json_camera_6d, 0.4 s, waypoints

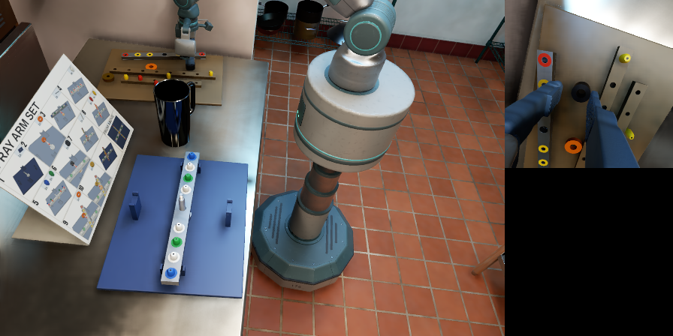R -233 -404 1395, -9 64 76, 3 76 -64, 44. Base. Camera 1777, 10 -64 -76
{"arm": {"position": [-0.233, -0.404, 1.395], "rotation": [0.996, 0.039, 0.086, 0.026, 0.764, -0.645], "gripper": 0.044}, "base": [0.000, 0.000, 0.000]}

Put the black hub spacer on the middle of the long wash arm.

{"arm": {"position": [-0.234, -0.400, 1.395], "rotation": [0.996, 0.039, 0.086, 0.026, 0.764, -0.645], "gripper": 0.044}, "base": [0.000, 0.000, 0.000]}
